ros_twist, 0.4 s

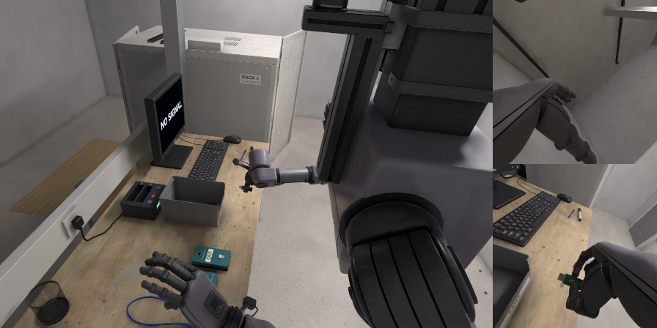R 302 -479 1023, 24 14 -96, -15 -97 -18, 5, tips 15 31 108, 22 58 108, 5 45 64, -12 43 57, -28 39 52. L 388 132 1266, 96 -13 -25, -22 18 -96, 96, tips 15 12 123, 26 -105 124, 5 -106 125, -16 -106 122, -40 -102 103. Base. Camera 204 436 1788, 10 -82 -57, -99 -15 6

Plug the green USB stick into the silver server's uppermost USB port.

right_twist: {linear: {x: -0.120, y: -0.032, z: -0.140}, angular: {x: 0.00, y: 0.21, z: 0.02}}
right_gripper: {position: 0.000}
right_thumb: {thumb_x: 0.000, thumb_y: 0.000, thumb_z: 0.000}
right_index: {index_x: 0.000, index_y: 0.000, index_z: 0.000}
right_middle: {middle_x: 0.000, middle_y: 0.000, middle_z: 0.000}
right_ring: {ring_x: 0.000, ring_y: 0.000, ring_z: 0.000}
right_little: {little_x: 0.000, little_y: 0.000, little_z: 0.000}
left_twist: {linear: {x: 0.000, y: 0.000, z: 0.000}, angular: {x: 0.00, y: 0.00, z: 0.00}}
left_gripper: {position: 0.096}
left_thumb: {thumb_x: 0.000, thumb_y: 0.000, thumb_z: 0.000}
left_index: {index_x: 0.000, index_y: 0.000, index_z: 0.000}
left_middle: {middle_x: 0.000, middle_y: 0.000, middle_z: 0.000}
left_ring: {ring_x: 0.000, ring_y: 0.000, ring_z: 0.000}
left_little: {little_x: 0.000, little_y: 0.000, little_z: 0.000}
cmd_vel: {linear: {x: 0.000, y: 0.000}, angular: {z: 0.000}}
